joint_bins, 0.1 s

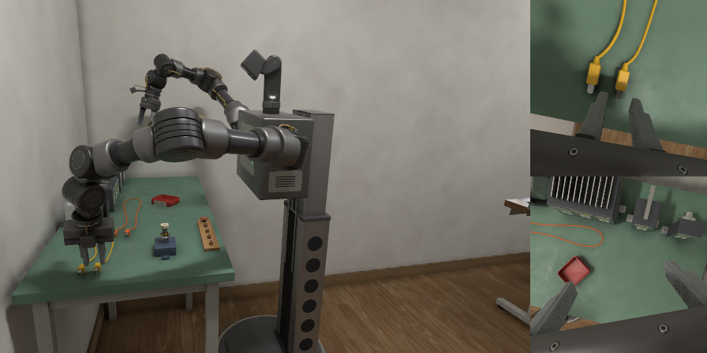R joints 153 56 -134 94 -82 30 98, 500 -477 1178, 26 12 -96, 42 -91 0, 110. L joints 104 32 -125 79 -54 27 -128, 611 278 899, 0 -25 -97, -100 -1 0, 28. Torso joints 703. Base. Camera 434 1203 1362, -29 -93 -25, -96 28 5

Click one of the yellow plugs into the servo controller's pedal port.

128 128 128 128 128 128 128 255 125 128 128 128 130 126 128 65 128 128 128 128
